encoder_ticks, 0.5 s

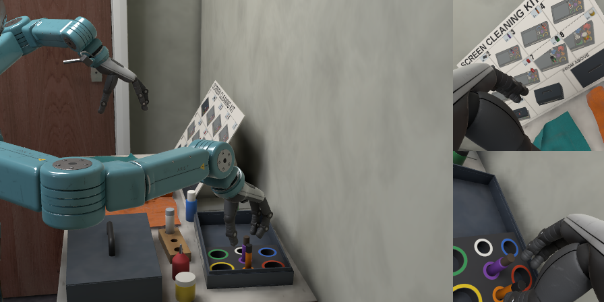R joints 108 66 -97 94 84 -49 11, 610 -353 100, 4 0 -100, 94 33 3, 44, tips 15 17 124, 21 76 126, 4 77 125. L joints 131 53 -95 123 79 -83 71, 504 200 231, 0 0 -100, -100 0 0, 96, tips 15 12 123, 21 -106 124, 4 -106 125. Torso joints 198. Base. Camera 113 -1360 665, 38 86 -33, 92 -40 3
3280,2800,940,3117,3005,1493,2173,44,15,17,124,21,76,126,4,77,125,3537,2657,970,3451,2942,1105,2853,96,15,12,123,21,-106,124,4,-106,125,198,0,0,2048

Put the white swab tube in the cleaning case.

3317,2759,930,3311,2863,1415,2453,45,15,17,124,21,76,126,4,77,125,3537,2657,969,3451,2942,1105,2853,96,15,12,123,21,-106,124,4,-106,125,199,0,0,2048
